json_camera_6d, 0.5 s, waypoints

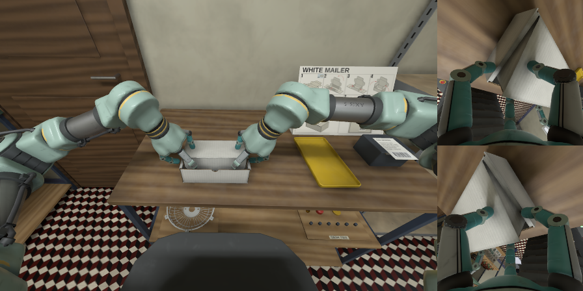R 78 39 520, -29 51 81, 29 85 -43, 59, tips 0 -41 146, 30 13 145, -33 20 146. L -103 38 522, 30 51 80, 31 -85 43, 62, tips 0 42 147, 32 -18 146, -33 -20 147. Base. Head 1 42. Camera 473, 0 -75 -67
{"right": {"position": [0.078, 0.039, 0.520], "rotation": [0.911, -0.109, 0.397, 0.290, 0.855, -0.430], "gripper": 0.059, "thumb": [0.000, -0.041, 0.146], "index": [0.030, 0.013, 0.145], "middle": [-0.033, 0.020, 0.146]}, "left": {"position": [-0.103, 0.038, 0.522], "rotation": [-0.904, -0.119, 0.411, 0.307, -0.850, 0.428], "gripper": 0.062, "thumb": [0.000, 0.042, 0.147], "index": [0.032, -0.018, 0.146], "middle": [-0.033, -0.020, 0.147]}, "base": [0.000, 0.000, 0.000], "head": [0.011, 0.726]}

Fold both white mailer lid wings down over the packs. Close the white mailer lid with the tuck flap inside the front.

{"right": {"position": [0.077, 0.055, 0.521], "rotation": [0.911, 0.028, 0.411, 0.287, 0.672, -0.683], "gripper": 0.062, "thumb": [0.000, -0.041, 0.146], "index": [0.036, 0.019, 0.147], "middle": [-0.034, 0.020, 0.147]}, "left": {"position": [-0.103, 0.053, 0.523], "rotation": [-0.906, 0.015, 0.423, 0.307, -0.665, 0.681], "gripper": 0.061, "thumb": [0.000, 0.038, 0.146], "index": [0.033, -0.019, 0.146], "middle": [-0.033, -0.018, 0.147]}, "base": [0.000, 0.000, 0.000], "head": [0.020, 0.725]}
